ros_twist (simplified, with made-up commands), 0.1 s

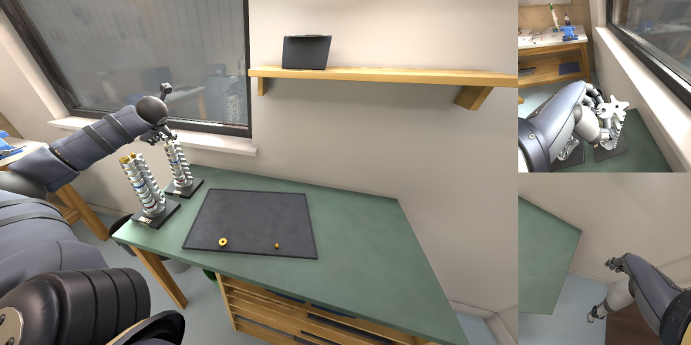R 515 -359 279, 0 0 -100, 100 0 0, 96, tips 15 -12 123, 21 106 124, 4 106 125, -13 107 122, -28 104 102. L 477 664 263, 56 17 -81, 29 -96 0, 18, tips 17 -24 106, 17 -70 107, 7 -45 63, -10 -43 56, -22 -41 51. Base. Head 30 36. Camera 126 44 554, 69 41 -59, 51 -86 0

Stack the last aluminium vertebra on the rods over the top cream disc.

right_twist: {linear: {x: 0.000, y: 0.000, z: 0.000}, angular: {x: 0.00, y: 0.00, z: 0.00}}
right_gripper: {position: 0.096}
right_thumb: {thumb_x: 0.000, thumb_y: 0.000, thumb_z: 0.000}
right_index: {index_x: 0.000, index_y: 0.000, index_z: 0.000}
right_middle: {middle_x: 0.000, middle_y: 0.000, middle_z: 0.000}
right_ring: {ring_x: 0.000, ring_y: 0.000, ring_z: 0.000}
right_little: {little_x: 0.000, little_y: 0.000, little_z: 0.000}
left_twist: {linear: {x: 0.000, y: 0.000, z: -0.050}, angular: {x: 0.00, y: 0.00, z: 0.00}}
left_gripper: {position: 0.003}
left_thumb: {thumb_x: 0.000, thumb_y: 0.000, thumb_z: 0.000}
left_index: {index_x: 0.000, index_y: 0.000, index_z: 0.000}
left_middle: {middle_x: 0.000, middle_y: 0.000, middle_z: 0.000}
left_ring: {ring_x: 0.000, ring_y: 0.000, ring_z: 0.000}
left_little: {little_x: 0.000, little_y: 0.000, little_z: 0.000}
cmd_vel: {linear: {x: 0.000, y: 0.000}, angular: {z: 0.00}}
head: {pan: 0.00, tilt: 0.00}
